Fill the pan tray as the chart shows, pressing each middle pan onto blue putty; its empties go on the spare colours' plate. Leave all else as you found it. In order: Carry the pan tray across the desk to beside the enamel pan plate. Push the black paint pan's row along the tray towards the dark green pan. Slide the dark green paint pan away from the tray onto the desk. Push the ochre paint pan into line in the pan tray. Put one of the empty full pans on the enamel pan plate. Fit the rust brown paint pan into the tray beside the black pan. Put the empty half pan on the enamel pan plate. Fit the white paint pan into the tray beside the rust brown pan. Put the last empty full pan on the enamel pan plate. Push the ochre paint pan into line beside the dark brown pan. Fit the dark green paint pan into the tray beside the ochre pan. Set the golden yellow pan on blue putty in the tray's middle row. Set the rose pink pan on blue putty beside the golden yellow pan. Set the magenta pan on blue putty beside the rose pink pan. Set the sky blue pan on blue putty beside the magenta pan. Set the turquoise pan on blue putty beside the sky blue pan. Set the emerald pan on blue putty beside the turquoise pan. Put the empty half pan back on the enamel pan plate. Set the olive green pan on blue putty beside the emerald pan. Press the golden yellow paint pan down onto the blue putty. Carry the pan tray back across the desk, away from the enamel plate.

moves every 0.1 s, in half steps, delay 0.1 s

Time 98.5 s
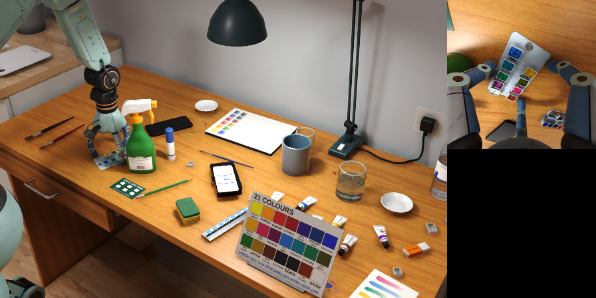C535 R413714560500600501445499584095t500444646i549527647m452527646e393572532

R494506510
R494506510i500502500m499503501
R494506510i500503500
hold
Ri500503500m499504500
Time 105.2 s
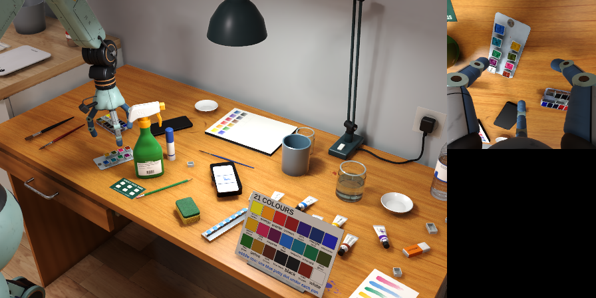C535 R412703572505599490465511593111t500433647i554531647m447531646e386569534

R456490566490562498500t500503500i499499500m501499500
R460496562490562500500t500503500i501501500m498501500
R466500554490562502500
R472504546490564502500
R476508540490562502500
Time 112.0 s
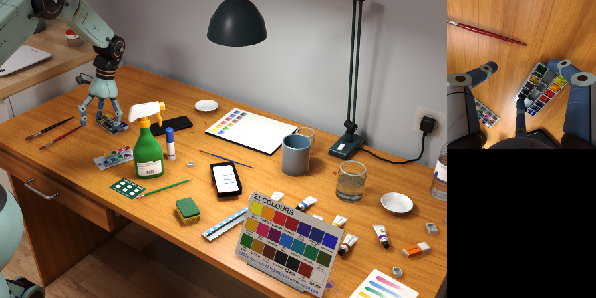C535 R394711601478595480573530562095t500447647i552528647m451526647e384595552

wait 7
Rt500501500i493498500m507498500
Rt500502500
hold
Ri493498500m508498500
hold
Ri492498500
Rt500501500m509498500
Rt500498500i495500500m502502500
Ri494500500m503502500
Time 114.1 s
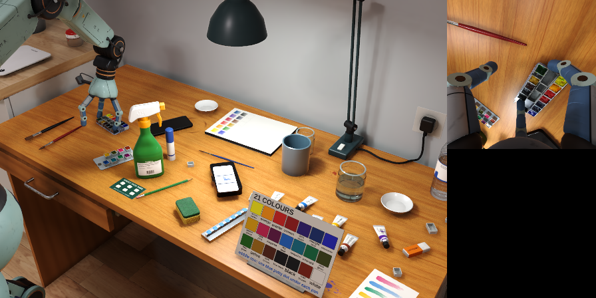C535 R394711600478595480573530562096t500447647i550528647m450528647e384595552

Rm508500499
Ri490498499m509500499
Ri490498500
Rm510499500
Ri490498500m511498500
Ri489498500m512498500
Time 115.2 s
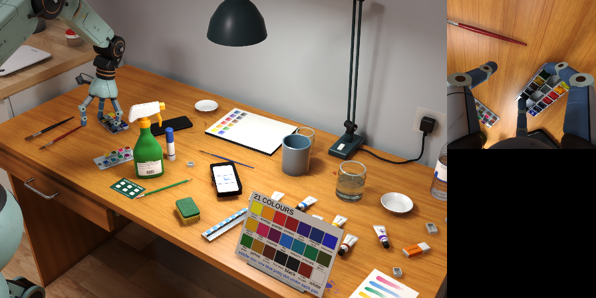C535 R394711600478595480573530562090t500446647i545527646m455528646e384595552

Rm505498500
Ri496499500m504498500
Rt500497500i499501500m502499500
Rm501500500
Ri500501500m500501500
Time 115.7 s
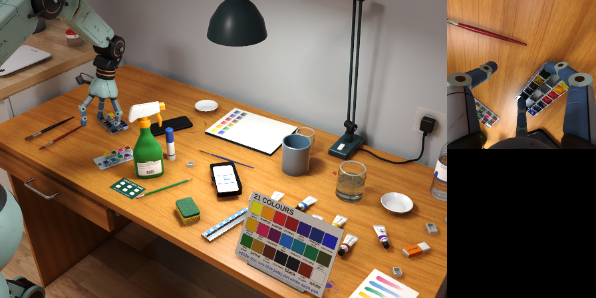C535 R394711601478595480573530562090t500446647i546527647m455527647e384595552

R498500498i500501500
R498494498m499501500
R500480500i500501500
R500468500i501501500m499500500
R500476500i502500500m498500500
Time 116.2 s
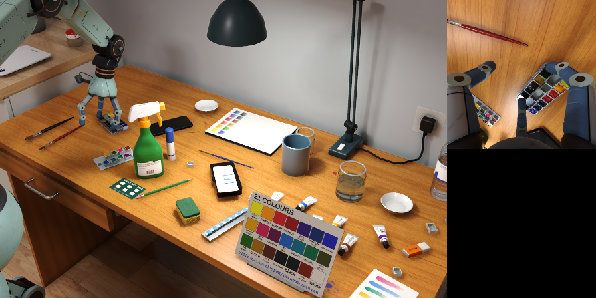C535 R394709600478595480573530562093t500444647i547528647m454528647e384593551

hold
Rm498500500
hold
Rt500494500i506503500m494503500
R498504504500506500500m494504500
R498508508500512500500
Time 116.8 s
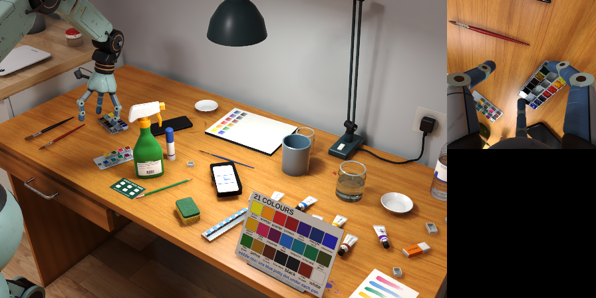C535 R394706600478595480573530562097t500443647i549528647m451528647e383591550

R496508510500516500500
R496510510500516500500
R498514506
R500516502500502500500
R500514500
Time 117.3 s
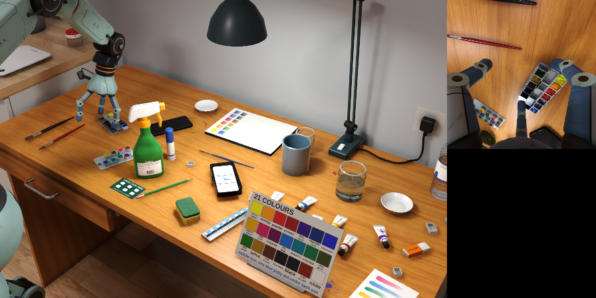C535 R393710603476595483580530553108t500438647i554531647m446531647e384594552

R500510500
hold
hold
hold
Rm499500500
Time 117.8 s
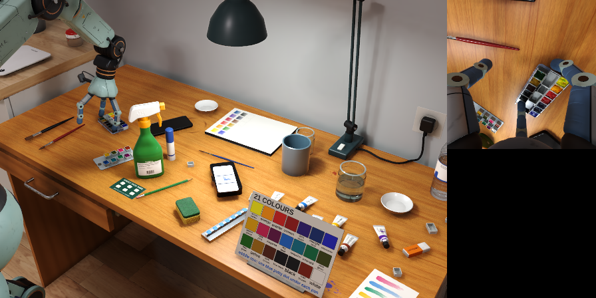C535 R393711603476595483580530553108t500438647i554531647m446531647e384595552

hold
Rt500506500i497498500m503498500
R502500500t500505500
R504500502m504498500
Rt500502500i497498500m504498500
R502500502i501501500m500501500
Rt500497500i500501500m501500500
R502500500t500500499i495498500m505498500
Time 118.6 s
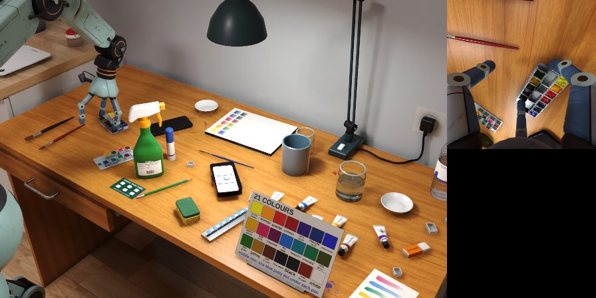C535 R394711603476595483580530553101t500443647i552529647m448529647e384596552

Rt500501500
Rt500503500i494497500m506497500
hold
hold
hold
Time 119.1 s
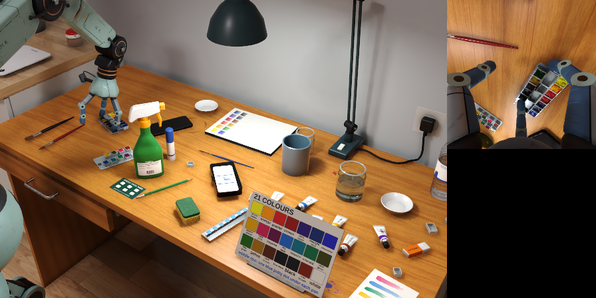C535 R394711603476595483580530553098t500444647i551528647m450528647e384596552

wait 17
Rt500501500i494498500m506498500
hold
hold
Ri494498500
Rt500504500i493497500m507497500
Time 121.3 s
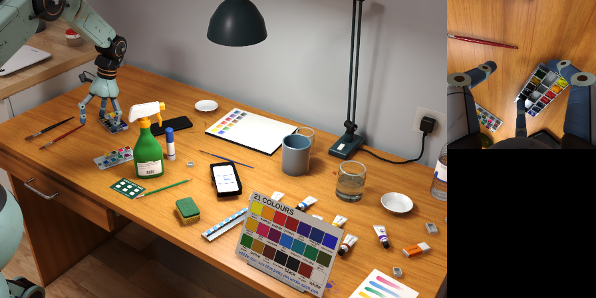C535 R394711603476595483580530553094t500445647i548527647m452527647e384596552

Rt500505500
Ri494497500m506497500
Rt500498500i501502500m498502500
Rt500493500i505505500m495505500
R498500500i506506500m494505500
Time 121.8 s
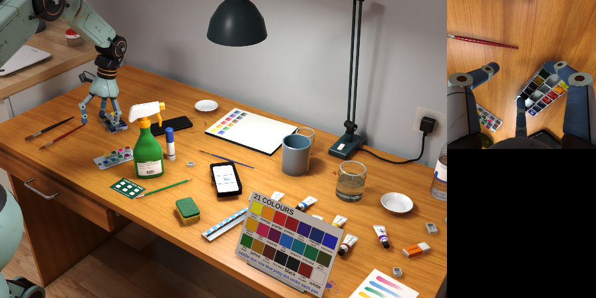C535 R394711603476595483580530553087t500449647i546525647m455525647e384596552

hold
R498498500i501501500
R500490500i499499500
R500474500m501500500
R500470498m501499500
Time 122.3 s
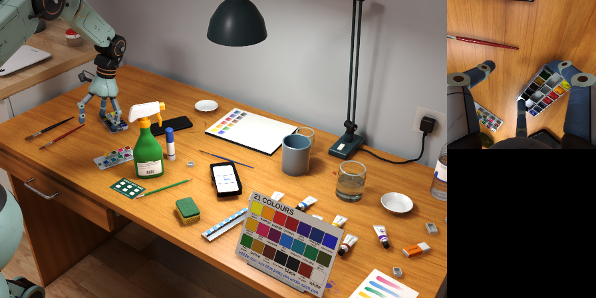C535 R393710603476595483580530553101t500443647i551530647m449530647e384595552

R500482498
R500496500
hold
hold
R500502502500506500500t500495500i504502500m496502500
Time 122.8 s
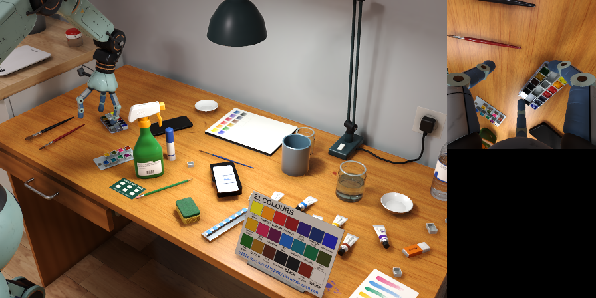C535 R393706603476595483580530553099t500443647i550529647m450529647e384592551

R500504506500510500500
R500508510500514500500
R500508510500516500500
R502506508500514498500
R502506508500510498500
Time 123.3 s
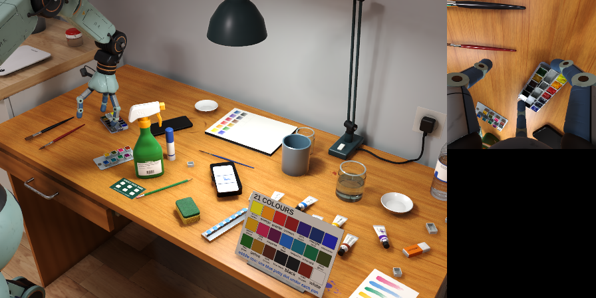C535 R393708605474595485585530544108t500438647i554531647m446531647e384594551

R500512504500506500500
R500516500
R500514500
R500510500
hold
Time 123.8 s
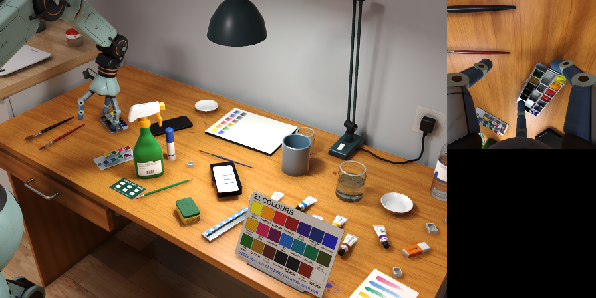C535 R394711606474596486587530540108t500438647i554531647m446531647e385596552

hold
hold
hold
R502500502t500508500i497498500m504498500
hold
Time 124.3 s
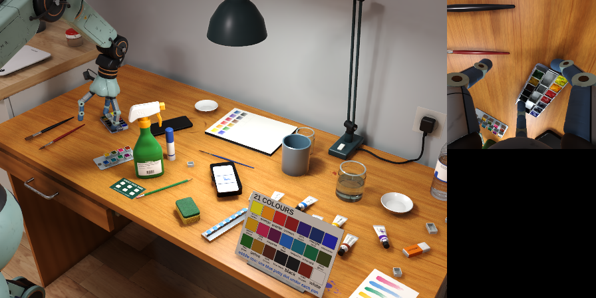C535 R394711606474596486587529540108t500438647i554531647m446531647e385596552

R502500500i497498500
R502500500t500501500i496498500m500501500
R502500502i500501500m499501500
R502500502
Rt500501500i501501500
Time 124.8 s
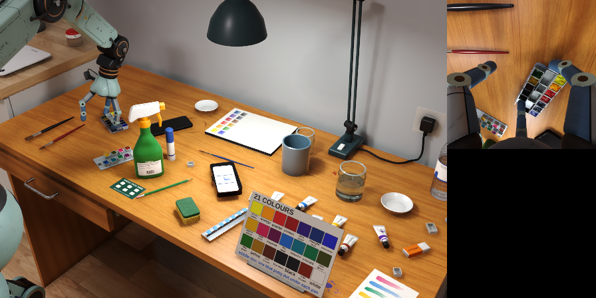C535 R394711606474596486587529540100t500445647i551529647m447530647e385597552

Rt500499500i498499500m502499500
Rt500503500i493496500m507496500
Rt500507500i488493500m512493500
Rt500509500i486492500m514492500
Rt500506499
Rt500507499i487494499m513494499
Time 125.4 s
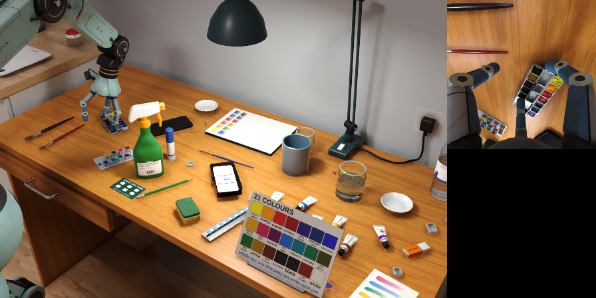C535 R394712606474596486587529540084t500452647i544524647m455524647e385597552

Rt500497500i501502500m500502500
Rt500493500i506505499m496505499
Ri506506499m495506499
Rt500495500m495505499
Ri501501500m498502500
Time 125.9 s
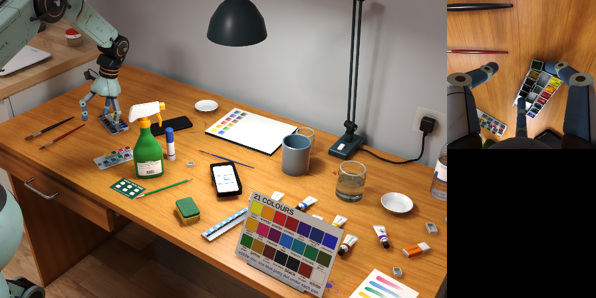C535 R394711606474596486587529540090t500448646i547527646m454527646e385597552

Rm500500501
Rt500504500i496498500m504498500
R500494500t500512500i489494500m511493500
R500486500t500512500i489494500
R500478500t500512500i490494500m510494500
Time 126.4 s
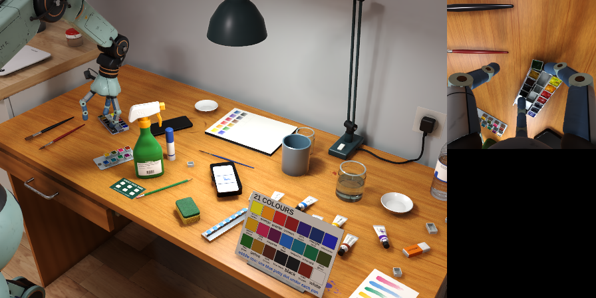C535 R394711606474596486587529540079t500453647i542524646m458524646e385597552

R500472500t500512500i490494500m510494500
R500480500500490500500t500512500i490494500m510494500
R498492504498478502500t500512500i490494500m510494500
R496498506498466502500t500512500i490494500m510494500
R496500508498458502500t500511500i490494500m510494500
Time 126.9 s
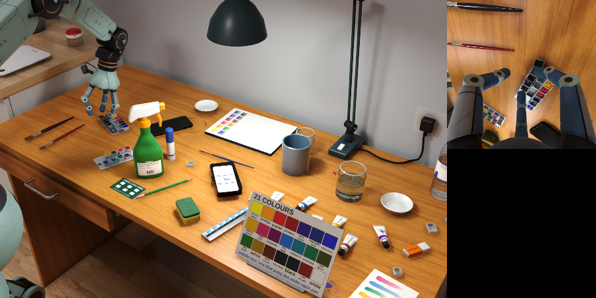C535 R394706606475595483582530549045t500471647i527516646m473516646e384594551

R496500508498454502500t500505500i491495500m509495500
R496500508498450504500t500503500i496497500m504498500
R494502506498448504500i499499500m501500500
R494502508498448502500t500506498i496497498m504498498
R494502508498446502500t500502499i498499499m502499499
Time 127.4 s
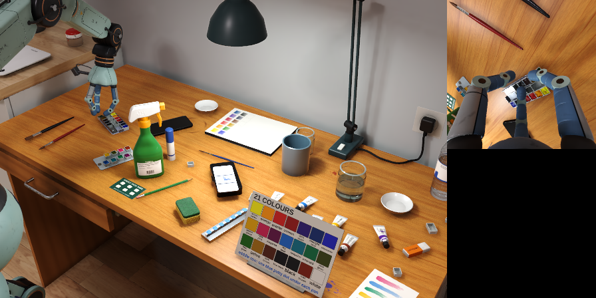C535 R393706608483594471550533580026t500480647i519511647m481511646e381601555

R494500508498446502500t500505498i493496497m507496497
R494502508496446500500t500506497i490494496m510494496
R494502506496448500500t500507497i490494496m510494496
R494502506496448500500t500495502i504503503m496502503
R496504506496446500500t500493503i508505504
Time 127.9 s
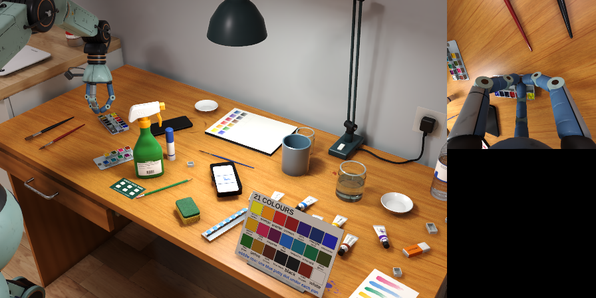C535 R392706610499593464504536593004t500488643i508504642m491505642e375606558

R494504506498446500500
R494502506498448500500
R494502506496450498500
R494504506496450498500
R494504504498454500500
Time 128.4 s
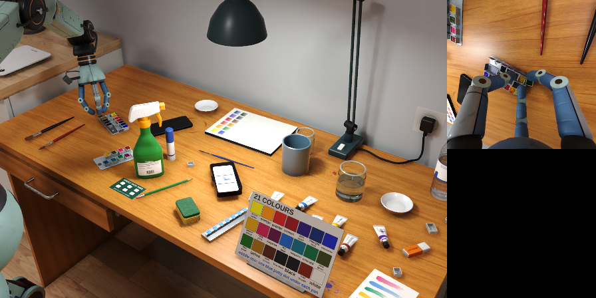C535 R391707612518592465459539582023t500481646i517510647m483510647e369605560

R496502504498460500500
R496502504498468498500
R496504502500476498500
R500502500500486500500
R500500500
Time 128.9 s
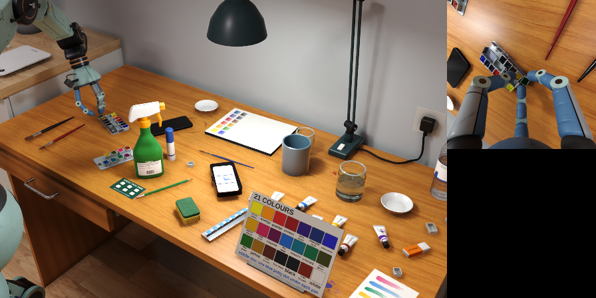C535 R390708613529591471435541565023t500481646i517510647m483510647e364601560

hold
hold
R506506506
R512512510500498498500
R510514506
R504512502
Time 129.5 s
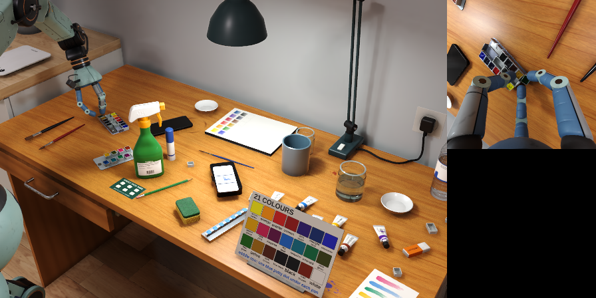C535 R392710614530591471434541563023t500481646i517510647m483510647e365604561

R500510500
R500510498
hold
hold
hold
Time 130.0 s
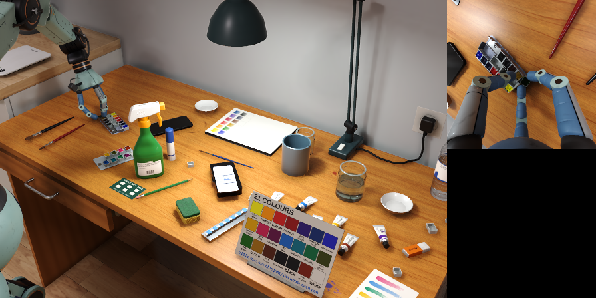C535 R392712614530591471434541563023t500481646i517510647m483510647e365605561

hold
R500500502t500504500i496497500m505497500
R498502502
Rt500504500i496497500
Rt500504500i499500499m501500499
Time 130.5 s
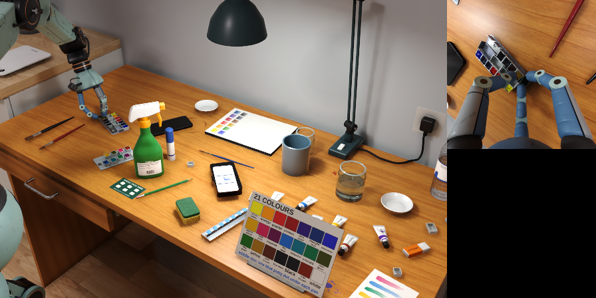C535 R392712614530591472434541563017t500483646i515508647m485508647e365605561

R498500502t500501499i497499498m504499498
Rt500503498i492497496m508496496
Rt500503498i492496497m509496496
hold
R500500500
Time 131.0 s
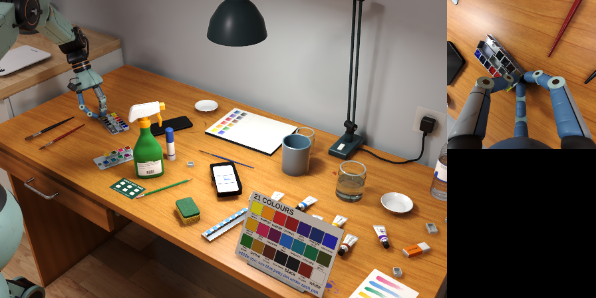C535 R391712614530591471434541563011t500488645i513506646m487505646e365606561

R498496502
R492492508
R484488516
R480492520
R478496520
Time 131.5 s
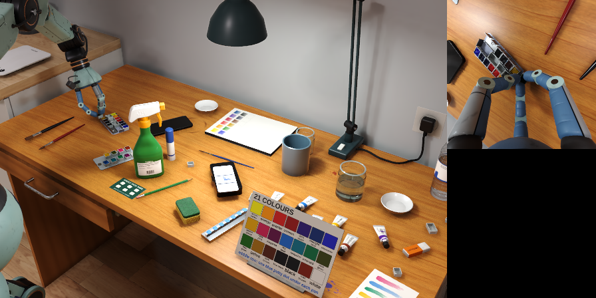C535 R390710616530591471435541563009t500489644i514505646m488504646e363606561

R482500518
R490504512
R496504506
hold
hold
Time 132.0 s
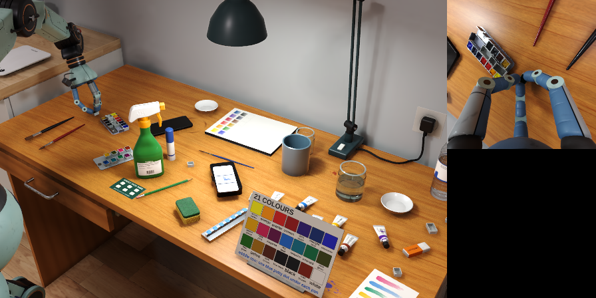C535 R386710620530591471434541563009t500489644i514505646m488504646e361610563

hold
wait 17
R500500498508500508500
R502502496514500514500
R504504496514500516500
R504508498512500514500
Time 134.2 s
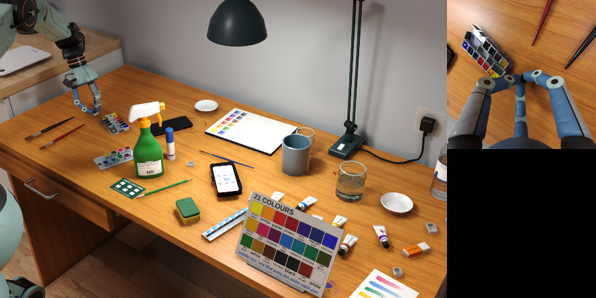C535 R386711620525594476432534565009t500489644i514505646m488504646e363606561

R502506500508500508500
R500504500
hold
hold
hold
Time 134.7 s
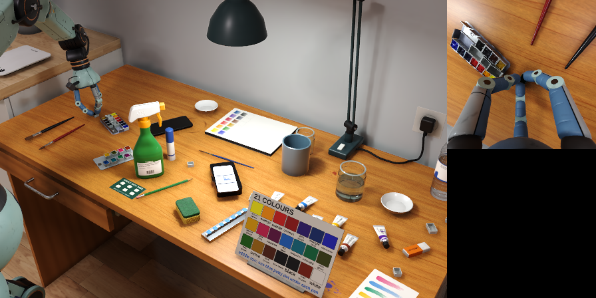C535 R386712620519597482430526567009t500489644i514504646m488504646e365602560

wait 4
Rt500498501i494500498m505500498
R502500498t500481506i510510504m489509504
Rt500455506i536524504m463524504
R502498498t500443502i547529502m450531501
R500488500t500454497i542525497m458525497
R500484500500502500500i532519494m469519494
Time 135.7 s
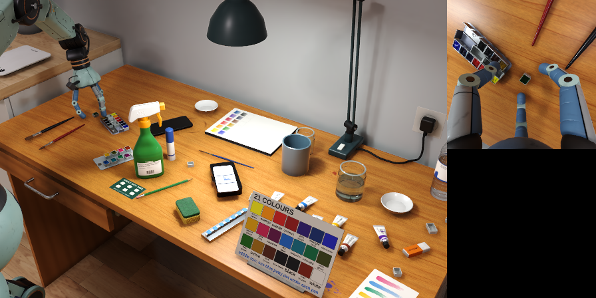C535 R386711619519597482430526567093t500441651i545525651m454526651e366602560

R502486498500508500500i515509495m486508496
R502492494500514500500i504503498m496502499
R504496492500516500500i499499500
R504496492500516500500t500501500i498499501m502499501
R504494492498520500500
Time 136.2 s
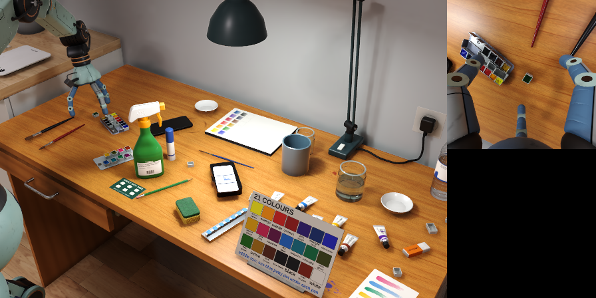C535 R387709618517597480438526574134t500425647i565538646m435538646e366600559

R506494490498524500500
R506494488500528500500
R506494488500528500500
R506494488498528500500
R506494488498530500500
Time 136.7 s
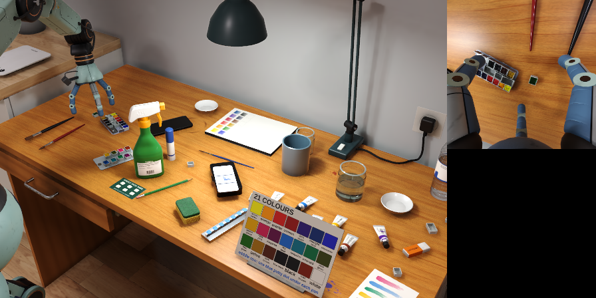C535 R388707615511596476457526587132t500426647i564537647m436537647e368599558

R508494486500530500500
R508494486500530500500
R508496486498530500500
R506498486498530500500
R506498486500530500500
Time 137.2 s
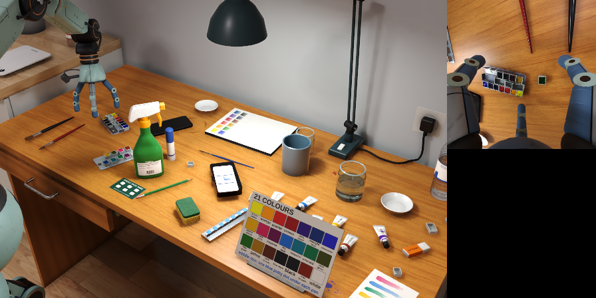C535 R390706611504596473484527595132t500426647i564537647m436537647e372598557

R508496484500530500500
R508496486498530500500
R506498486498530500500
R506498486500530500500
R508498486500530500500
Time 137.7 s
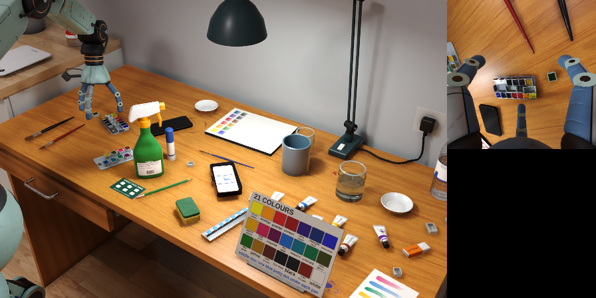C535 R392705607496596472512528595132t500426647i564537647m436537647e375596555

R508500486500530502500
R508500484498530502500
R508500484498530500500
R506500486500530500500
R506500486500530500500
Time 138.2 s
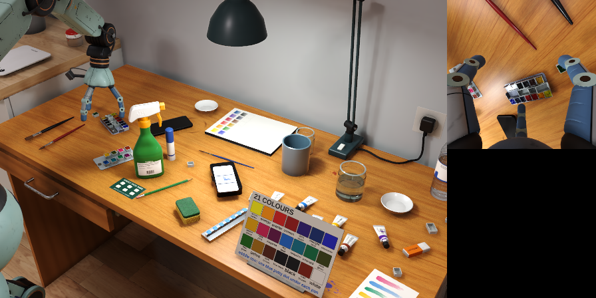C535 R393705603488596474539529587132t500426647i564537647m436537647e379593553

R508500486500530500500
R508502486500526502500
R506502488500524502500
R506502488500522500500
R504500488500522500500
